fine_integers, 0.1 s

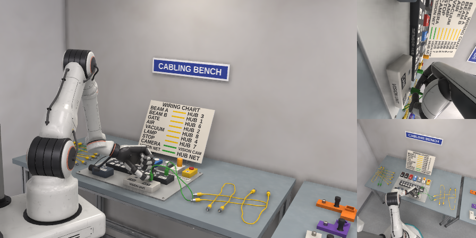R 586 165 63, 28 -82 -50, 94 33 -1, 2, tips 26 50 154, 26 81 157, 9 64 89, -15 62 79, -32 60 72. Base. Camera -343 -965 671, 67 71 -22, 73 -68 6
58596,16481,6276,12553,17885,-7426,177,2558,4958,15438,2566,8123,15655,917,6407,8884,-1478,6161,7876,-3158,5998,7154,0,0,0

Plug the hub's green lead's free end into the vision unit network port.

58554,16409,5690,12545,17893,-7438,0,2758,6358,14838,2866,6723,14955,918,6469,8881,-1451,6160,7889,-3089,5996,7159,-2,0,0
